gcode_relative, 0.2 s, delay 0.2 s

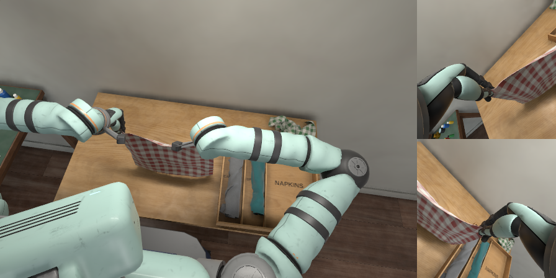R 391 -114 313, -10 0 -99, 99 0 -10, 0, tips 14 41 104, 18 46 107, 4 31 100. L 391 138 313, -10 0 -100, -100 0 10, 0, tips 13 -42 103, 19 -44 106, 4 -35 103. Base. Camera 52 -138 985, 47 3 -88, 14 -99 3

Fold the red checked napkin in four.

T1 G91 G1 X-0.1 Y-0.3 Z0.6
T2 G91 G1 X-0.7 Y0.1 Z0.1
